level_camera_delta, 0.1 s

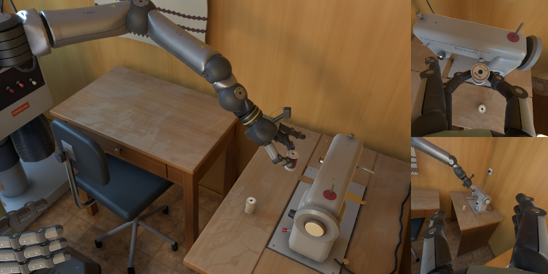R -256 504 367, 84 8 54, 54 -34 -77, 126, tips 0 -75 145, 23 74 147, 0 74 147, -23 74 147. L 239 694 727, 70 66 -26, -35 -1 -94, 23, tips 0 21 144, 23 -83 144, 0 -19 146, -23 -83 144. Camera 932, 1 65 76, 100 -1 0

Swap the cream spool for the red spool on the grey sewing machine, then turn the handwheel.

R500500500500500500500 L505457476500501500486t500491496i500495496m500514495r500495496
